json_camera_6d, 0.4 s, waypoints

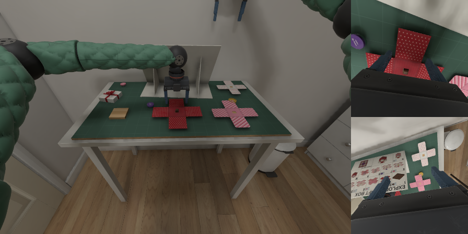R 256 -488 652, 0 77 64, 100 2 -2, 110. L 5 -82 669, 0 77 63, 100 -2 2, 89. Base. Head -1 39. Camera 413, 0 -77 -64
{"right": {"position": [0.256, -0.488, 0.652], "rotation": [0.032, -0.635, 0.772, 0.999, 0.021, -0.024], "gripper": 0.110}, "left": {"position": [0.005, -0.082, 0.669], "rotation": [-0.027, -0.633, 0.774, 1.000, -0.020, 0.018], "gripper": 0.089}, "base": [0.000, 0.000, 0.000], "head": [-0.015, 0.679]}

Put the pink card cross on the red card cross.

{"right": {"position": [0.286, -0.453, 0.656], "rotation": [0.308, -0.606, 0.733, 0.951, 0.196, -0.238], "gripper": 0.054}, "left": {"position": [0.025, -0.102, 0.646], "rotation": [0.120, -0.628, 0.769, 0.993, 0.075, -0.094], "gripper": 0.080}, "base": [0.000, 0.000, 0.000], "head": [-0.015, 0.679]}
